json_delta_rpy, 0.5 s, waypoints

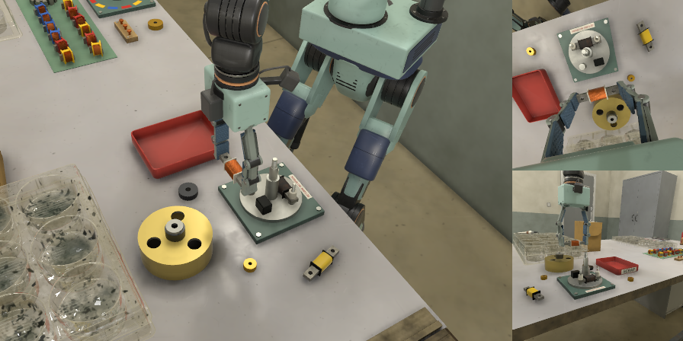R 589 82 141, -2 0 -100, 39 92 -1, 83. Base. Camera 1084 451 755, -59 -39 -71, -59 80 5

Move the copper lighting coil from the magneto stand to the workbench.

{"arm": {"position": {"x": 22.9, "y": -7.5, "z": -104.4}, "rotation": {"roll": -0.1, "pitch": -0.9, "yaw": -0.2}, "grip": 0.54}, "base": {"forward": 0.0, "left": -0.1, "turn_left": 0.0}}
